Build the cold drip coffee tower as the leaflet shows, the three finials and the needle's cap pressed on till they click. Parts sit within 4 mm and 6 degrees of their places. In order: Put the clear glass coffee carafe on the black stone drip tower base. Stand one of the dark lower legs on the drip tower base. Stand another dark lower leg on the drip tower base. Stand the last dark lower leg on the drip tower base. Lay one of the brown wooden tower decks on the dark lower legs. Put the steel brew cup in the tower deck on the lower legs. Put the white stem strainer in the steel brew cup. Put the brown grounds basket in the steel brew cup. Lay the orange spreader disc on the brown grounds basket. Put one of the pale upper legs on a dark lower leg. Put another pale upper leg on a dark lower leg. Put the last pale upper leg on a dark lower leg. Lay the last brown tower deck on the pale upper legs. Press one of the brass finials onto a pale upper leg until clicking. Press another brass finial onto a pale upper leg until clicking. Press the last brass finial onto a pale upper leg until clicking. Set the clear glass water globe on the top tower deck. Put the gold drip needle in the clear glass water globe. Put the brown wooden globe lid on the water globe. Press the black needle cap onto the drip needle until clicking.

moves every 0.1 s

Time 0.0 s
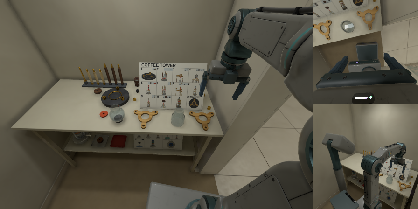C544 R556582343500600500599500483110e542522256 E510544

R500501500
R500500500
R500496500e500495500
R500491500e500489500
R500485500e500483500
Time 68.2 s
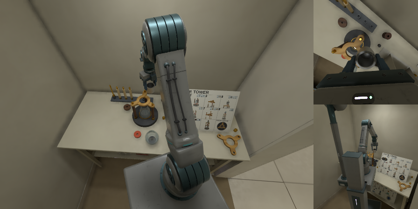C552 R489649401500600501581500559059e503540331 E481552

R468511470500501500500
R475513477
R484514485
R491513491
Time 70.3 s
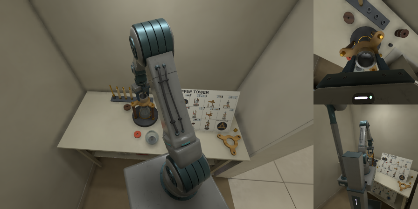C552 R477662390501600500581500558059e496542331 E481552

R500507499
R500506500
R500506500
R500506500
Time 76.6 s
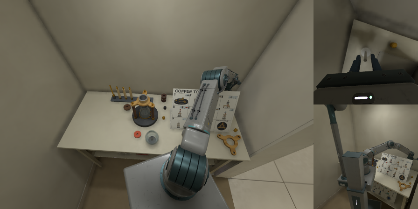C552 R627698417513599504532500405030e563600360 E481552

hold
R500504500
hold
hold
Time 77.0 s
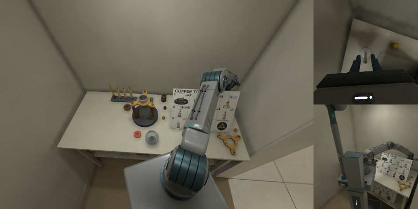C552 R627701417513599504532499405030e563602361 E481552

R500501500500500500470
hold
hold
hold
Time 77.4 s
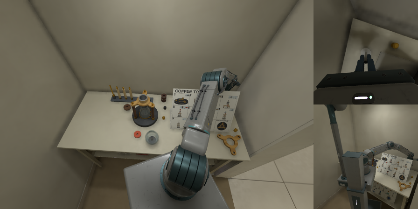C552 R627701417513599504532499405009e563602361 E481552

R500499500
R499488500
R499475501500498500500
R497461501500496500500
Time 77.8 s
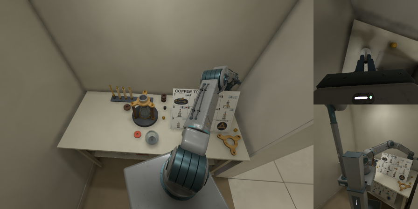C552 R626696417513599504533500406009e562598360 E481552

R494453500500494500500
R489448500500492500500
R483447500500491500500
R476449500499491500500e477458492
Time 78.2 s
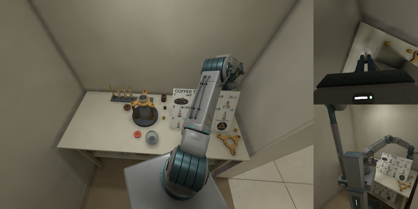C552 R622675417513599506543500410009e557581357 E481552

R471453500499491500500e473460491
R464458501500490500500e472461490
R459462500500490501500
R455466500499489501500
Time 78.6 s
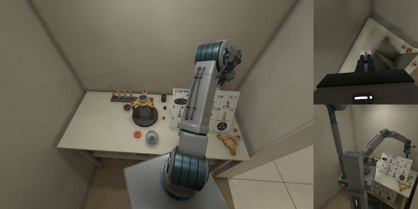C552 R608656418512599508555500417009e546565353 E481552

R452470499499489500500
R451472498500489500500
R450473495500489500500
R450474493500489500500
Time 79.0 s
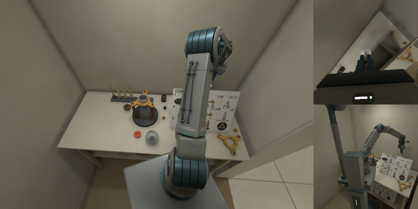C552 R588644417511599509568500427009e534552346 E481552

R450476491499488500500
R449477489499488500500
R449478487500489501500
R450479484500489501500
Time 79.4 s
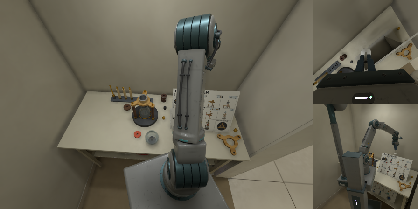C552 R567634412509599511580500439009e524540335 E481552

R450481482499488500500
R449484482499488500500
R447487483500489500500
R447491483500489500500
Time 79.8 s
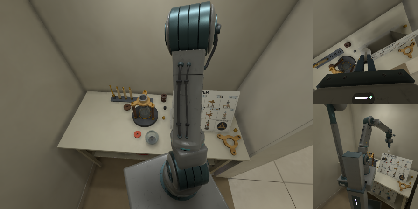C552 R545626405507599512589499454009e517532322 E481552

R446494484499489500500
R445500485499489501500
R445505486500489501500
R446511487500490500500
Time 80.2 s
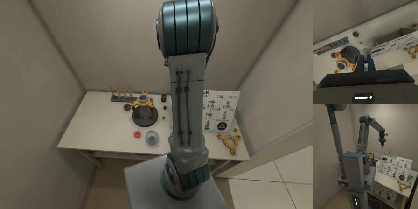C552 R522625398505599513595500468009e512528313 E481552

R446514488500490500500
R446518489500491500500
R447518490500491500500
R446519491500491500500e479505500
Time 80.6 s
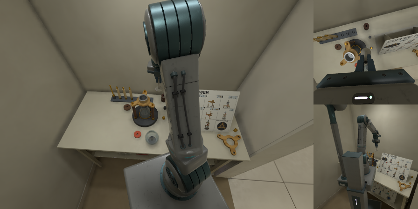C552 R500632394504599514598499482009e506528311 E481552

R448519492500492501500
R454520493500493501500
R464519495500495500500
R476518497
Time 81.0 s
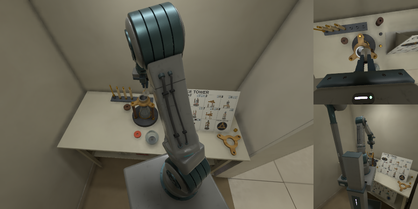C552 R481639391502599514600499492009e497531313 E481552

R486516498
R495511499
hold
hold
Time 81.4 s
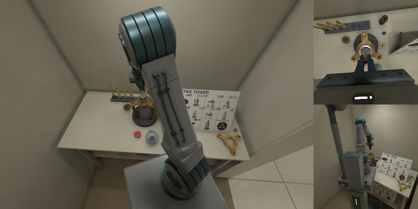C552 R477644390502599514600499492009e495533315 E481552

hold
R500501500
R499503500499500501500
R499505499
R500507500
